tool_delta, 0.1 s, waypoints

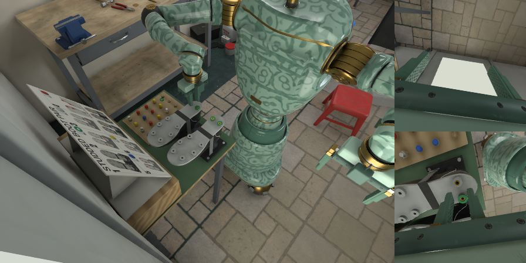R -29 666 622, 0 100 0, 74 0 67, 26. L 344 524 215, 0 100 0, 69 0 -73, 110. Base. Camera 830, -2 82 58, 100 2 0

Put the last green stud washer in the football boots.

R522492504500500510503 L500499500500500500500 B500500500
